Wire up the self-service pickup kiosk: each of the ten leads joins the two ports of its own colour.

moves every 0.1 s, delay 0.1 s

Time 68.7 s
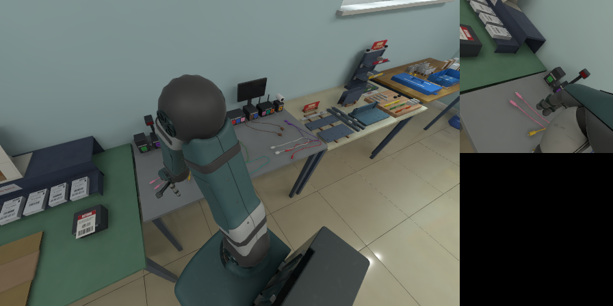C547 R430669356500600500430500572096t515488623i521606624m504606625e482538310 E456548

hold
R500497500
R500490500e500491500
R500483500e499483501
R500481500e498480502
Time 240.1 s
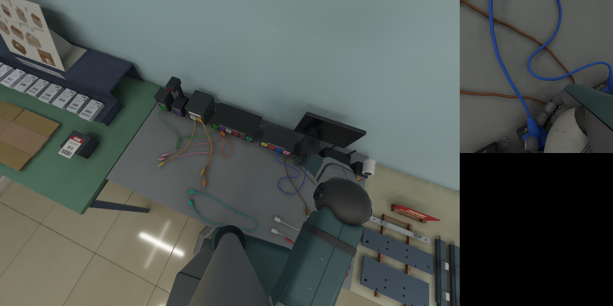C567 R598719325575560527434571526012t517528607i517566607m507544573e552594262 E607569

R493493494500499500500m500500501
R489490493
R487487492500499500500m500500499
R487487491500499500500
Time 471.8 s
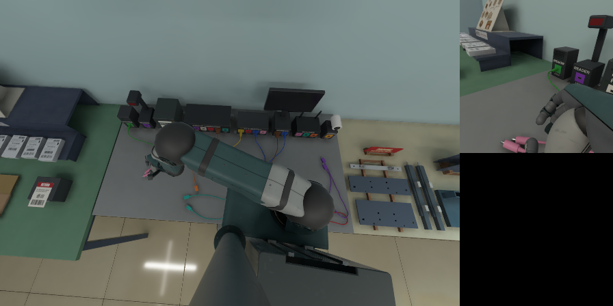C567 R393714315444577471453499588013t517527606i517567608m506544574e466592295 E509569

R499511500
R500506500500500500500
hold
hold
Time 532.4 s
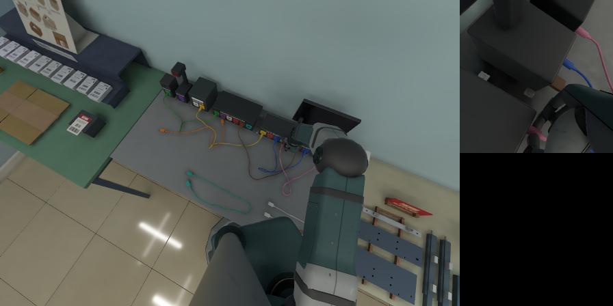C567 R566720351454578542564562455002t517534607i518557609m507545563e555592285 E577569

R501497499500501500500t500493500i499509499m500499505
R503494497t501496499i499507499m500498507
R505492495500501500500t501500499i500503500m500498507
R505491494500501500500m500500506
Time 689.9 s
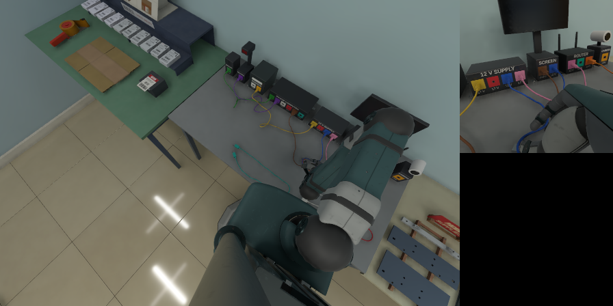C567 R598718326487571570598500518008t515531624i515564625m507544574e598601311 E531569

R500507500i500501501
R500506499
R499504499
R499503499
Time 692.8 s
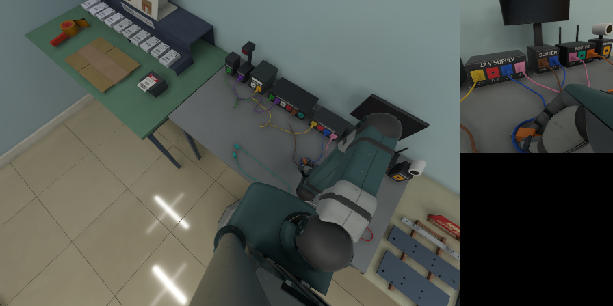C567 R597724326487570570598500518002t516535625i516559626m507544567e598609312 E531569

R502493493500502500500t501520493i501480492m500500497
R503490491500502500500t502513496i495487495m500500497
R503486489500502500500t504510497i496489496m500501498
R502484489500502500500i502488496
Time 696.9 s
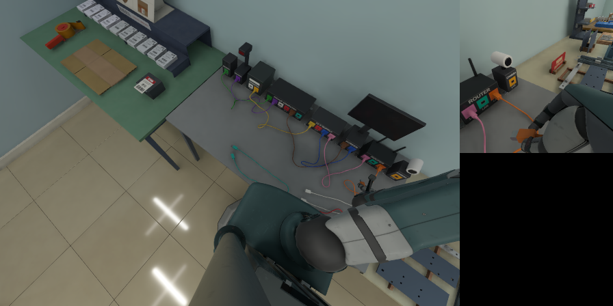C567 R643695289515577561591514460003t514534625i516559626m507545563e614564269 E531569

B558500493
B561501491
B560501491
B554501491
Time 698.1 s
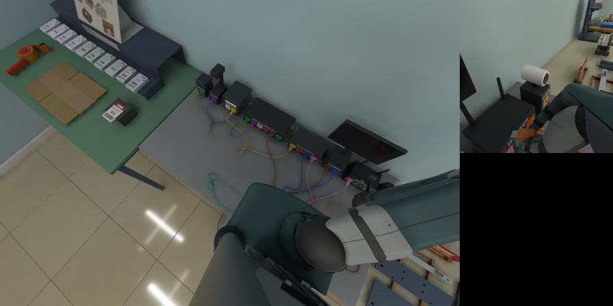C567 R643695289515578561591514460003t514534625i516559626m507545563e614564268 E531569

hold
hold
hold
R505503494501502499500 B500500500
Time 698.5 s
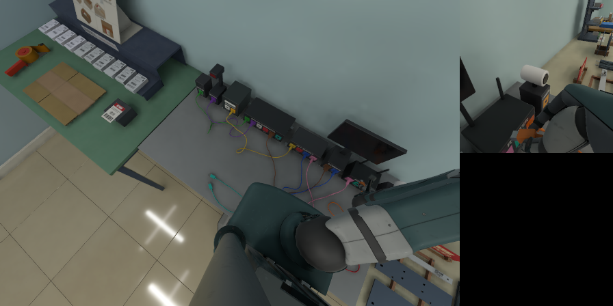C567 R643695289514578561591514460003t514534625i516559626m507545563e614564268 E531569

R509506488501504497500
R514509482502506496500
R517511478502508495500
R520513473503509494500
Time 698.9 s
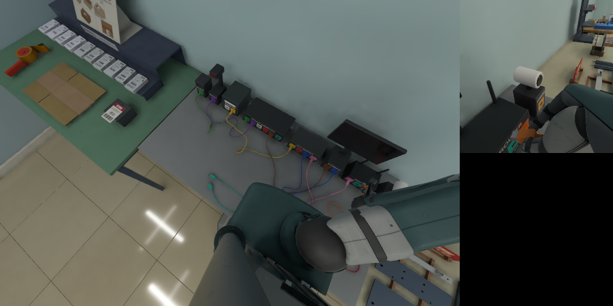C567 R646697285520576562589512456003t514534625i516559626m507545563e617568266 E531569

R521512472502509494500
R514508480501506496500
R507504490501503498500
R508505489501504497500
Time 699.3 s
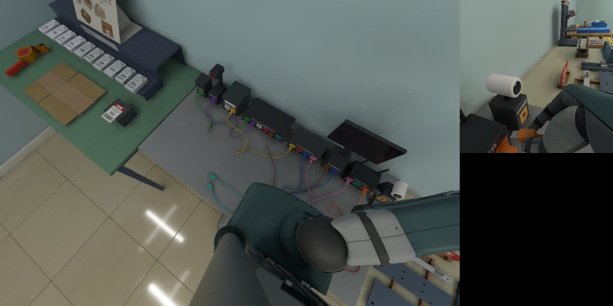C567 R654701276532573561584507447003t514534625i516559626m507545563e623576259 E531569

R514508482501506496500
R518512476501507495500
R518513476501507494500
R511509484501505496500
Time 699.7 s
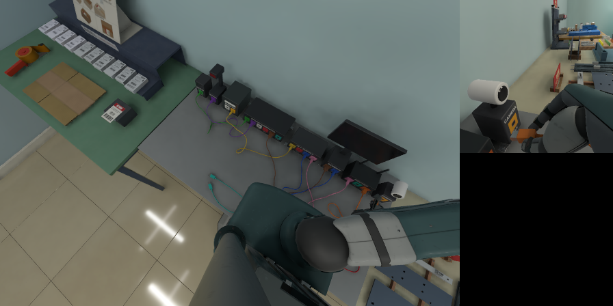C567 R659704269540570560581504441003t514534625i516559626m507545563e626582255 E531569

R506505493
R508507494500502498500
R512513492500503497500
R516516498501501497500
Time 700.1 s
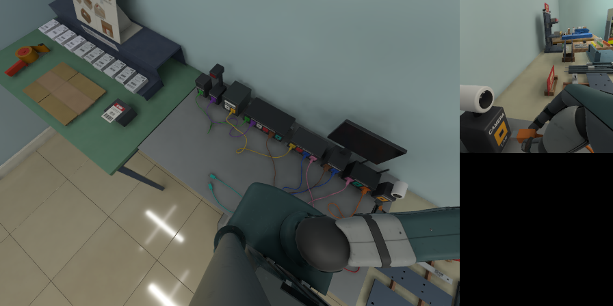C567 R664708264546567558578501437003t514534625i516559626m507545563e629587251 E531569

R515515507
R513513511500498499500
R510510511500498500500
R505506507
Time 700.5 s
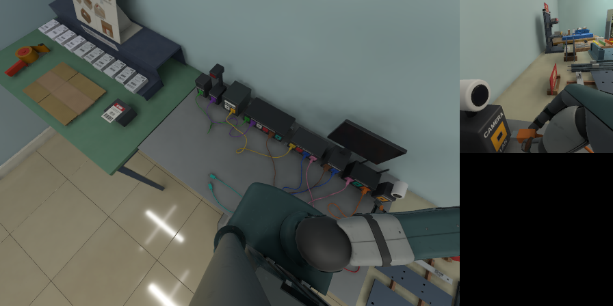C567 R670714266547565559578500438003t514534625i516559626m507545563e631594252 E531569

hold
R500500500499500500500
hold
hold
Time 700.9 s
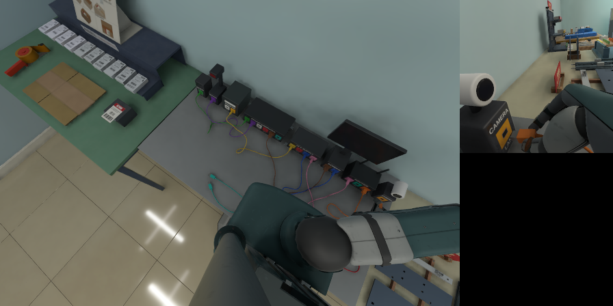C567 R671715268546566560579500439003t514534625i516559626m507545563e631596253 E531569

R500500500500500500500
hold
hold
R499499501
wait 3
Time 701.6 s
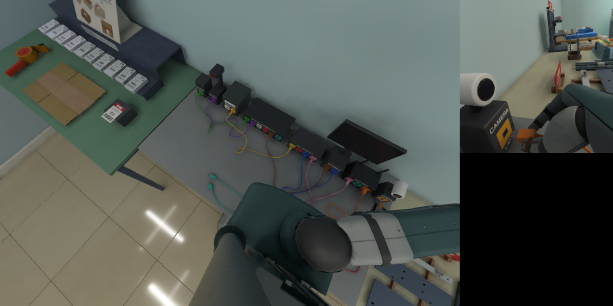C567 R671715268546566560579500439003t514534625i516559626m507545563e631595253 E531569

R501501501501501500500t501516495i503483494
R502501501503501500500t501518494i503481493
R502502502503502500500
R502502502503502500500
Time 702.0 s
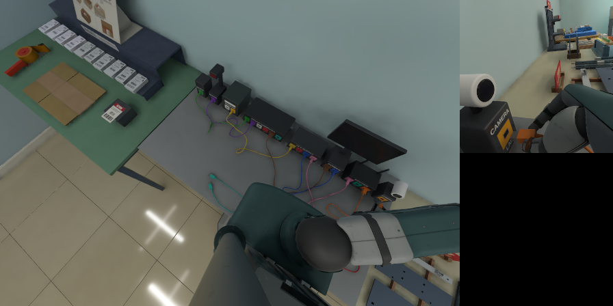C567 R672715268547564561578501438003t513534625i516559626m507545563e631596254 E531569

R502502502503502500500t502518494
R502501501503502499500
R502501501504502499500
R502501502503502500500
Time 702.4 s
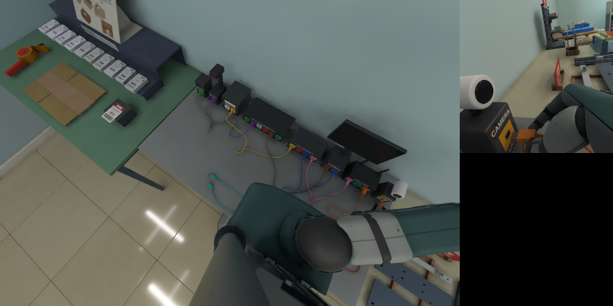C567 R672716269549561562577504436002t512534624i516559626m507545563e631597254 E531569

R502500502502501500500
R502500502
R502500503500499500500
R502500503
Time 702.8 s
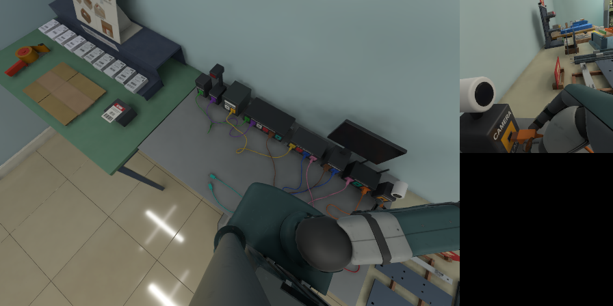C567 R673716270549559564576505436002t512534624i516559626m507545563e631598255 E531569

R501499503
hold
R500500500t503518494
R502501500
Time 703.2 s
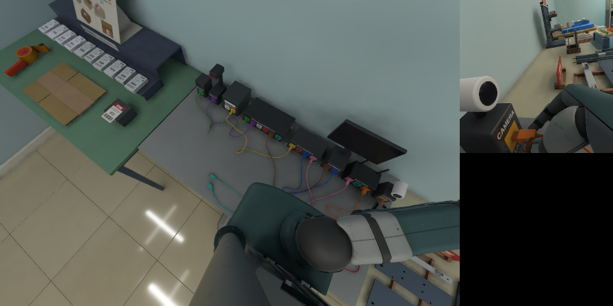C567 R674716271549559564577506436002t512534624i516559626m507545563e631598255 E531569

R501501501
R501500502
R501500503
R502500503500499500500
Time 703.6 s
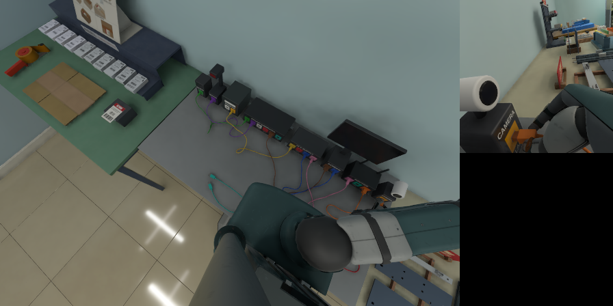C567 R674716271549559564577506436002t512535624i516559626m507545563e631598255 E531569

Rt504522492i504478491
Rt505525491i505475489
Rt505528489i505472487
Rt505531487i506469485
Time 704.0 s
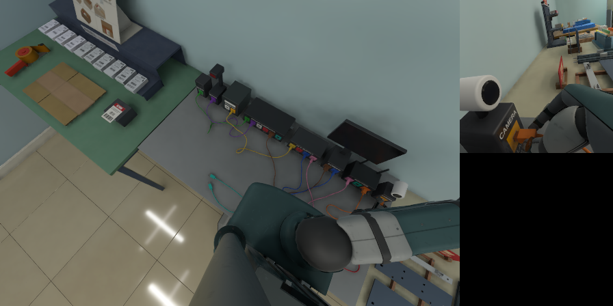C567 R675716272548560564577506437002t513535624i516559626m507545563e631598256 E531569

Rt506535484i507465482
R501500501
R501500502i507465481
R501500503
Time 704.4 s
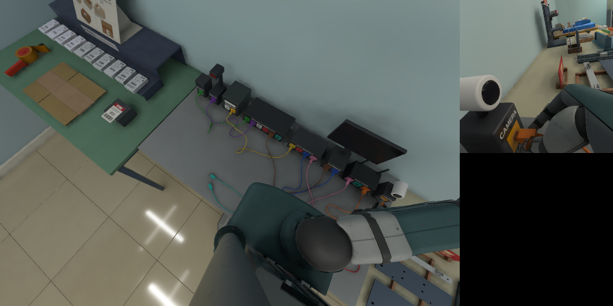C567 R675716272548560564577506437001t512536624i516559626m507545563e631598256 E531569

R502500503
R503500504500499500500
R503500506
R504500506
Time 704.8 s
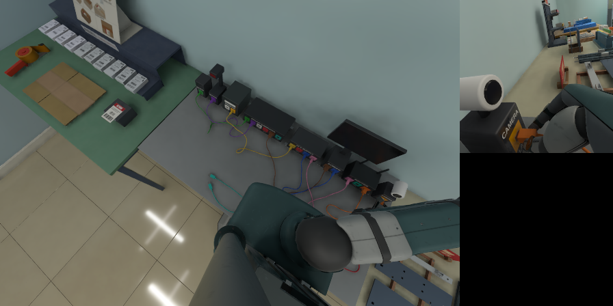C567 R675716273548560565578506437001t512536624i516559626m507545563e631598256 E531569

R504500506500499499500
R505500506
R505500506
R505500506500499500500
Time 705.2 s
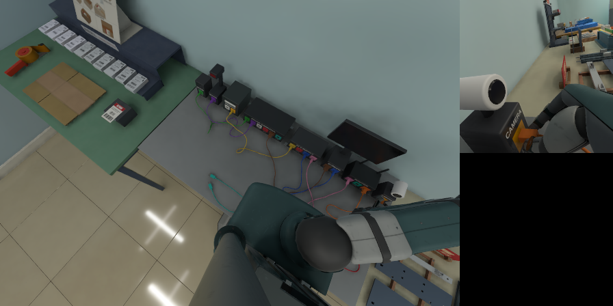C567 R676716274547559565578506438001t511536624i516559626m507545563e631598257 E531569

R505501505
Rt509534484
hold
R504501504
R502501501
R500501499500500499500t508526490i505473488
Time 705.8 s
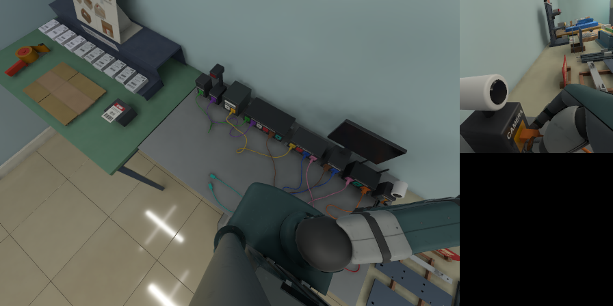C567 R676716274547560565578506438001t511536624i516559626m507545563e631598257 E531569

R500501499t502509497i501490497
R501501501500500500500t499499500i500501500
Rt499497500i499503500
R500500501t499496500i499505500
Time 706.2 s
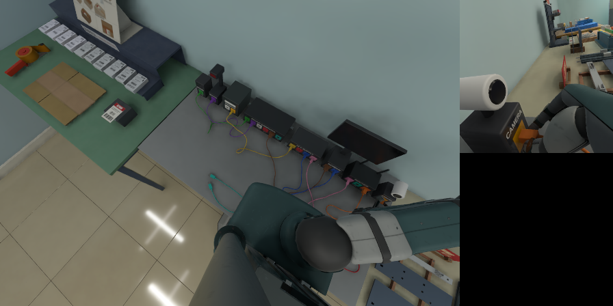C567 R676716274548559565578506438004t511534625i515560626m507545563e631598257 E531569

R498498498t502493499i499507499m500498503
R496496495500501500500t504495500i500505499m500499504
R495494493t504497500i500502499m500499508
R494492492500502500500t502500500
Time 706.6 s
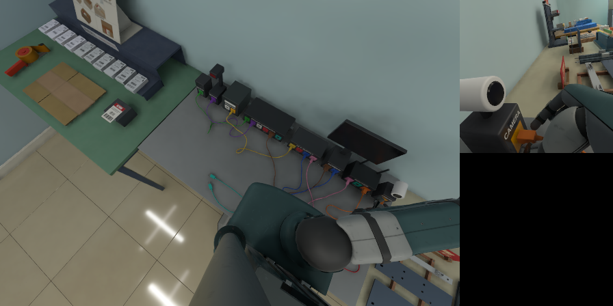C567 R675715272548559564577506437013t513528624i515566625m507544566e631597256 E531569

R492490490500502500500t501501500i500499500m499500503
R490488487500503500500m499500502
R490487487500503500500m500500502
R491488488500503500500
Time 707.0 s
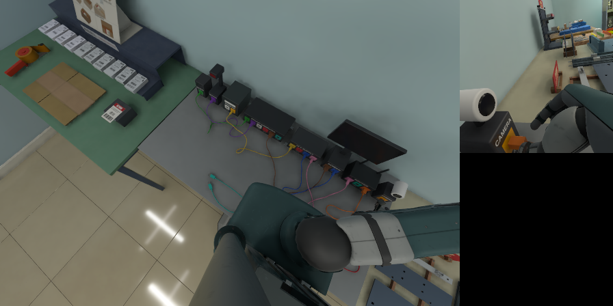C567 R671711268550559563575506435012t515528624i515566625m506543571e630593254 E531569

R492490489m500500502
R493492491500502500500
R496495495
hold
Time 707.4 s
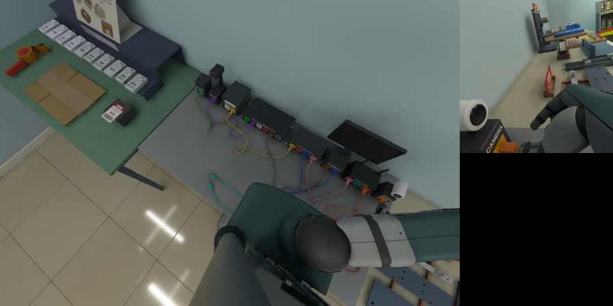C567 R668707264552560561573506432011t515528624i515566625m506543573e630589251 E531569

Rm500501501
R500500500
hold
Rt500496501i499505501
Rt500484502i499519502
Rt500470501i499528501
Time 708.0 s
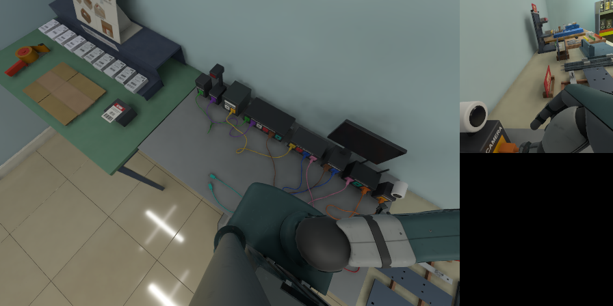C567 R668707264552560561573506432013t515528625i515567626m506544574e629589251 E531569

Rt501467498i500532497
Rt501475496i501521496
hold
hold
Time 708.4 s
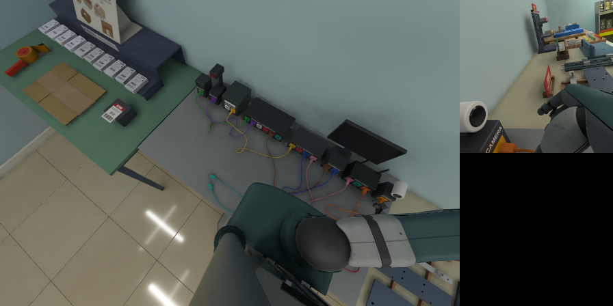C567 R668707264552560561573506432065t515494624i514602625m506544575e629589251 E531569

hold
Rt500499500
hold
R499499500t500508502i500495501
R491496506501499504500t500516500i500487501
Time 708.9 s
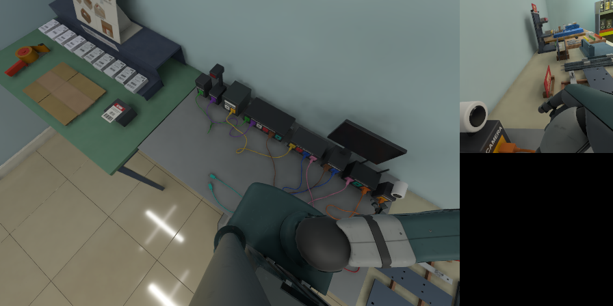C567 R668707264552560561573506432071t515488623i515603625m506544575e629589251 E531569

R481493514503498508500t500516498
R473490521504498512500t500512494i500493498
R469489524504498515500t500511488i500492489
R464489528504497517500t501511485i501489482
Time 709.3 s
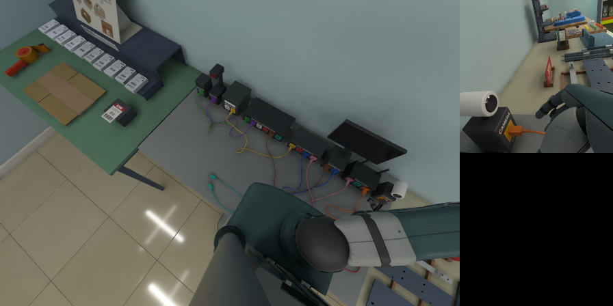C567 R660704269543563565573518434044t516507620i515589625m506544575e627583254 E531569

R459491532503496519500t501512489i501490485
R460494532502496519500t501512494i501491492
R464496529501496517500t500507498i501490498
R477498519500497511500t500505499i501494499
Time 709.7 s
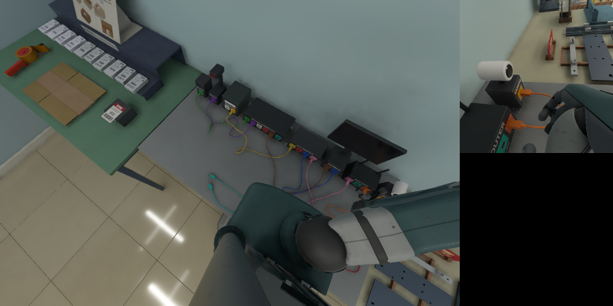C567 R643701281523569569569539439022t517522607i516574608m506544575e619569263 E531569

R489499510500498506500t500500499i501495500
R485500513500498508500t500499500i500497500
R473500522499497513500t500501500
R462500530497495517500t500503500i500499500
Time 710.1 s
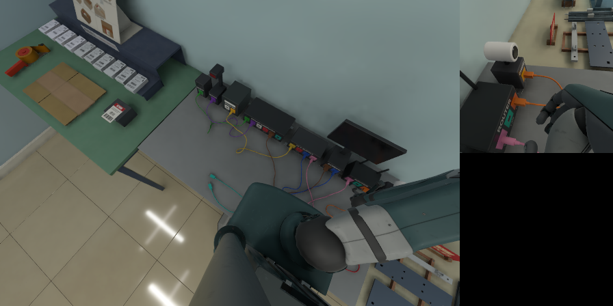C567 R635701288512571569565547441017t517523606i517567608m506544575e614565268 E531569

R458499533496494518500t500502499i500497499m500500499
R460499532495494517500t501502500i500499500m500499500
R465499528494495515500t500502499i500497499m500500499
R470500525494495512500t500501500i500501500m500500501
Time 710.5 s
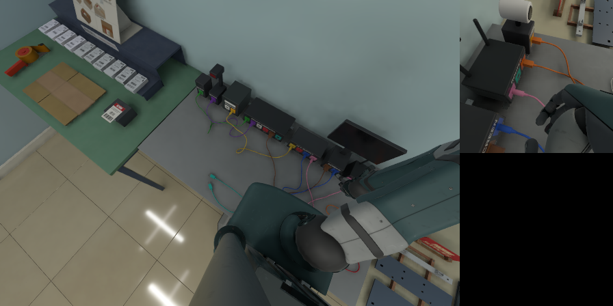C567 R619701299490575565557558442013t517526606i517566607m506543574e604558278 E531569

R474500521495496510500
R484499513496497506500t500500501
R493499506
hold
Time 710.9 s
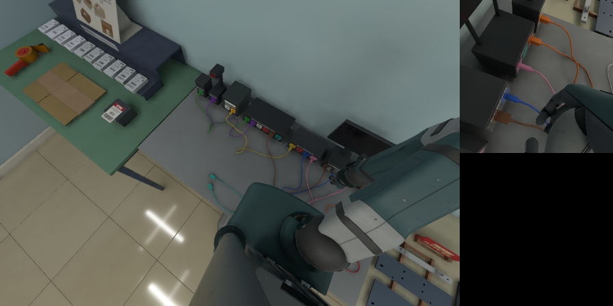C567 R610701305478577560553561441013t517527606i517567607m506544575e597555284 E531569

Rm500500499
hold
hold
B498500499
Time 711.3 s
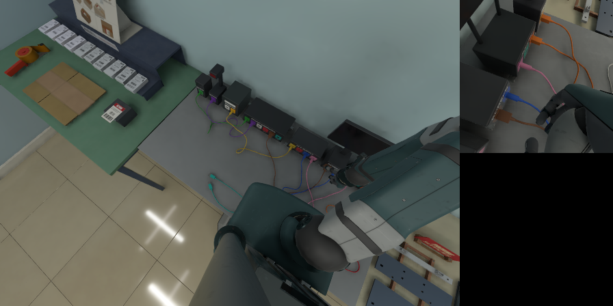C567 R610701306478577559553561441013t517528607i517567607m506544574e596555284 E531569

B491500495
B481500488
B469501480
B459501473
